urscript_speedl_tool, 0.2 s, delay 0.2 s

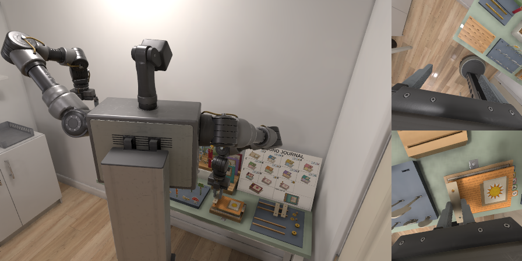R 146 921 1047, 0 100 0, 91 0 -41, 21. L -558 506 1193, 0 100 0, 100 0 -8, 110. Base. Camera 1797, 1 45 89, 100 -3 0

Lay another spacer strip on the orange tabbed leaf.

speedl(in_tool([-0.001, 0.001, 0.023, 0.00, 0.00, 0.00]), a=5) # right
rq_move(220) # right
speedl(in_tool([0.000, 0.000, 0.000, 0.00, 0.00, 0.00]), a=5) # left
rq_move(0) # left
set_base([0.000, 0.000, 0.00])
